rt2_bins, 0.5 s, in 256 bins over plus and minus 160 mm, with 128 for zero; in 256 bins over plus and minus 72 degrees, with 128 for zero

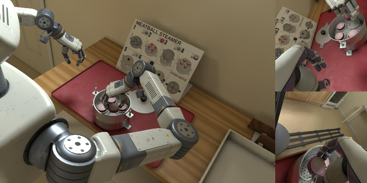R 471 -33 133, 0 0 -100, -64 77 0, 40, tips 14 19 124, 24 74 125, 6 74 125, -10 42 56, -22 42 51. L 501 235 206, 0 0 -100, -58 82 0, 25, tips 15 -27 125, 24 -67 126, 6 -67 125, -10 -40 66, -21 -39 59. Base. Camera -104 -450 952, 62 34 -71, 58 -80 12

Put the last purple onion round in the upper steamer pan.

0 128 128 96 128 128 128 188 128 128 128 128 128 128 128 128 128 128 128 128 128 128 128 128 128 128 128 128 128 188 128 128 128 128 128 128 128 128 128 128 128 128 128 128 128 128 128 128
